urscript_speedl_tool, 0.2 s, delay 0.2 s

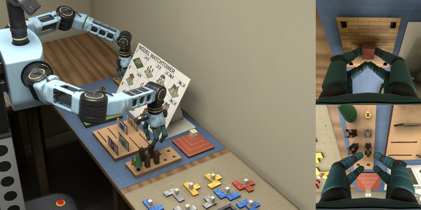R -11 1199 1609, 0 100 0, -52 0 86, 22, tips 19 -19 131, 19 19 131, -19 19 131, -19 -19 131. L -162 1269 2221, 0 100 0, 52 0 -85, 17, tips 19 16 130, 19 -17 130, -19 -5 126, -19 4 126. Base. Camera 1305, 0 54 84, 100 0 0

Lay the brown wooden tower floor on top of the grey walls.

speedl(in_tool([-0.002, 0.000, 0.001, 0.00, 0.00, 0.00]), a=5) # right
rq_move(205) # right
set_thumb([0.000, 0.000, 0.000]) # right
set_index([0.000, 0.000, 0.000]) # right
set_middle([0.000, 0.000, 0.000]) # right
set_ring([0.000, 0.000, 0.000]) # right
speedl(in_tool([-0.117, -0.028, -0.114, -0.02, -0.03, 0.05]), a=5) # left
rq_move(250) # left
set_thumb([0.000, 0.000, 0.000]) # left
set_index([0.000, 0.000, 0.000]) # left
set_middle([0.000, 0.000, 0.000]) # left
set_ring([0.000, 0.000, 0.000]) # left
set_base([0.000, 0.000, 0.00])
